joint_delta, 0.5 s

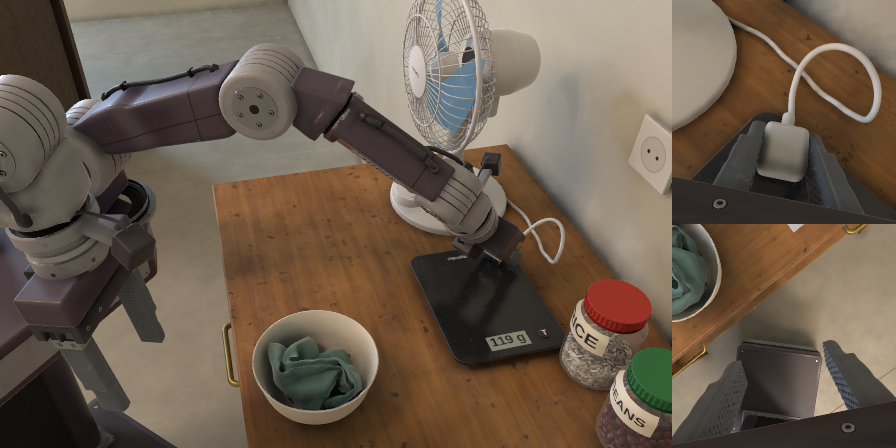R joints -29 4 105 -1 63 9, 360 -27 213, 13 5 -99, 35 -94 0, 71. L joints 19 59 65 -51 43 89, 568 512 41, 17 62 -77, 96 -27 0, 35. Torso joints 572. Camera 729 -243 711, -40 65 -65, 85 53 0

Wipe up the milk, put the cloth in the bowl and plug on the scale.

L502497505500498499513
